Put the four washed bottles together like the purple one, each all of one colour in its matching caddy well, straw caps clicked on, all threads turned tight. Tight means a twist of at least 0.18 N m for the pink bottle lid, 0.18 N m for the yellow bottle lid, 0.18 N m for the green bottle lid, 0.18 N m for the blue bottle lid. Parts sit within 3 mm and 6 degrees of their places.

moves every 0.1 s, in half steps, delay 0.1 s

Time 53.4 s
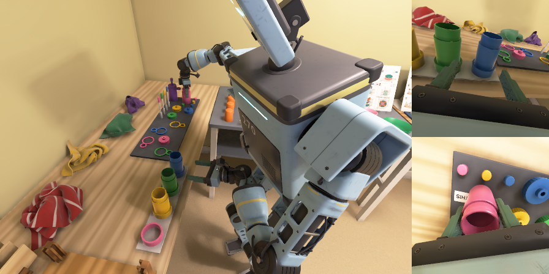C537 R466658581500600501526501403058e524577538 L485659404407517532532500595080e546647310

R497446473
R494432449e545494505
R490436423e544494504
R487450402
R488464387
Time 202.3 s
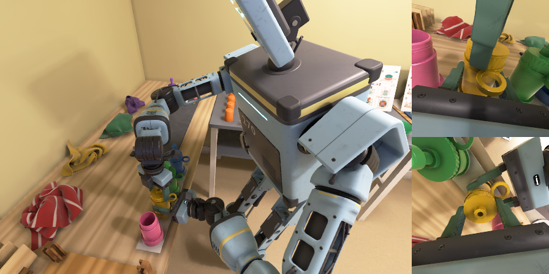C537 R457649365500600500568501427059e458599442 L456660367407518532532500595058e542629283

R501500499499606499500e506514500
R501500499499606499500
R500500500499604499500
R500500500499600499500
R500498497499594499500e506514500
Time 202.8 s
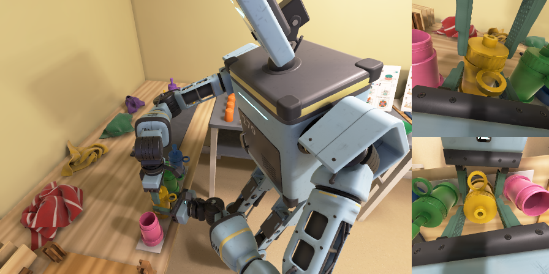C537 R457649366500600501485501401059e459603441 L456660366407518532532501595058e542629283

R500498497497584500500
R500498497497572500500
R501500499497562500500
R500500500499548501500
R499498499499536501500
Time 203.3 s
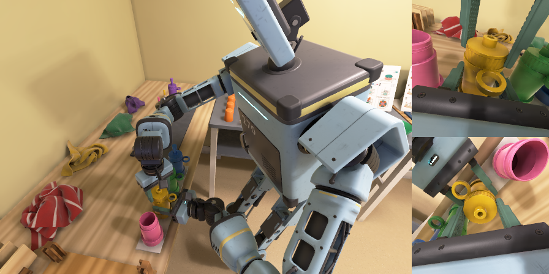C537 R457649366500600500423500436059e461607441 L456660367407517533533500594058e543628283

R499498499500524500500
hold
hold
R499500499499502501516
hold
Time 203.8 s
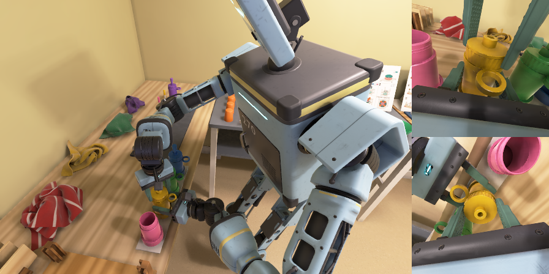C537 R457649365500600500417500444068e462608441 L456660366407517532533500594058e542628283

hold
hold
R501498501
R501484501
R499466501e490478498
R497442508500494500500e480454505
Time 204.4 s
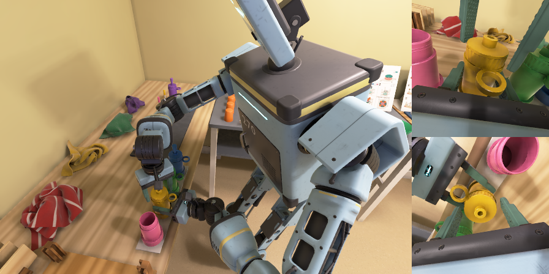C537 R457648365500600500417500445074e462608441 L456660367407517532532500595058e542629283

R497426521501486499500e471426521
R494428551501482499500e469422549
R490444579500482500500e476430581
R489464596500482500500e488454597
R489476604501484499500e500478602
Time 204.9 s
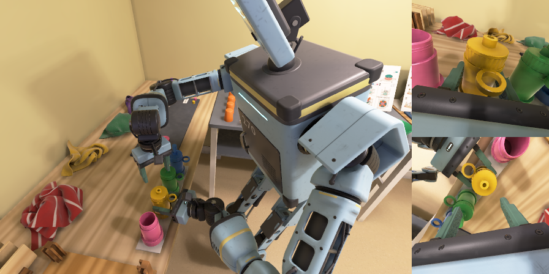C537 R456631376499600500424499435074e455591451 L456660366407517532532500595058e542629283

R489488607501488499500e510494604
R486494607501490499500e517496606
R487500606501488499500e524496602
R487502606501488499460e531496601
R487502606500488500460e540492598
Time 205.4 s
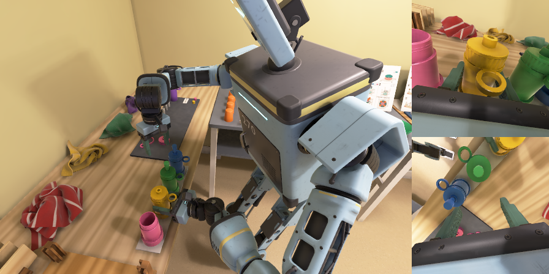C537 R452627405500600500433500426074e458587480 L456660367407517532532500595058e542629283

R487504603500488500460e546490596
R487502606501486499469
R489502604501486499500
R486502604500488500500
R487504606500488500500
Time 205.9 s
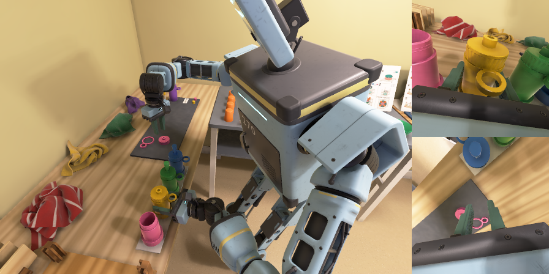C537 R449628434500600500442500418028e471584507 L456660366407517532532500595058e542629283

R486504604503488500500
R486502604503486500500
R487502606500486500500
R487502606500488500500
R487502606500488500500
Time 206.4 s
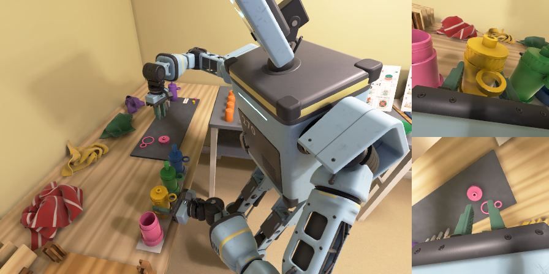C537 R445628463500600500453500412028e491579525 L456660366407517532532500595058e542629283

R486502604500486500500
R486504604503486500500
R486504604503486500500
R487502606500486500500
R487502606500488500500
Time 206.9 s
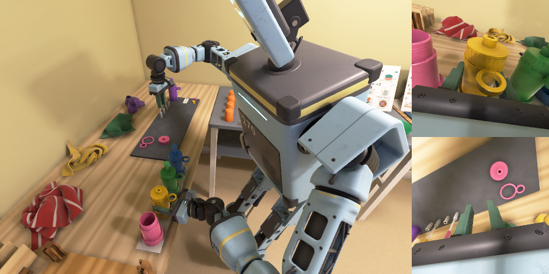C537 R441629495500600500466500406028e509571534 L456660366407517532532500595058e542629283

R486504607501488499500
R486504604501486501500e519498507
R486502604501486501500
R487502606501488501500
R489504607501488499500
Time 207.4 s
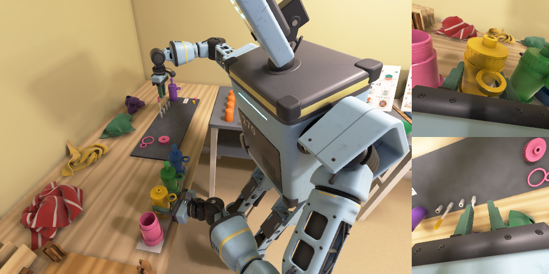C537 R437630525500600499478499402028e513570535 L456660366407517532532500595058e542629283

R487502603501486499500
R486502596501486501500
R487502587501488501500
R491502565501492499500
R494502541501496499500
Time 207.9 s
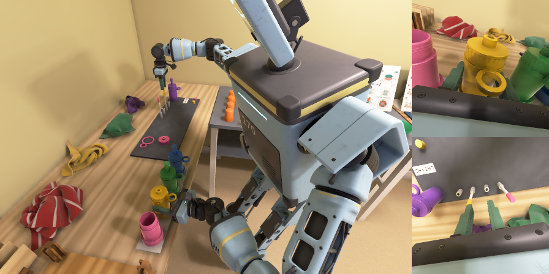C537 R435630549500600499489499401028e510571534 L456660367407517532532500595058e542629283

R495500518
hold
hold
hold
R501516499
